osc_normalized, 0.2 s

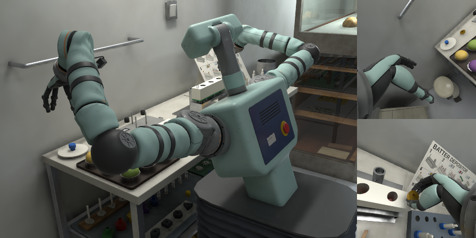R 466 -505 179, 6 16 -98, 92 -38 0, 22, tips 13 22 104, 20 57 105, 5 57 105. L 419 421 273, 0 0 -100, -100 -9 0, 81, tips 13 10 103, 18 -89 104, 3 -90 105. Base. Camera -380 952 592, 57 -74 -37, -80 -60 -4

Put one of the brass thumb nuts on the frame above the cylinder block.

[0.003, 0.007, 0.000, 0.000, 0.000, 0.000, 0.83, 0.000, 0.000, 0.000, 0.000, 0.000, 0.000, 0.000, 0.000, 0.000, 0.000, 0.000, 0.000, 0.000, 0.000, 0.000, -1.00, 0.000, 0.000, 0.000, 0.000, 0.000, 0.000, 0.000, 0.000, 0.000, 0.000, 0.000, 0.000]
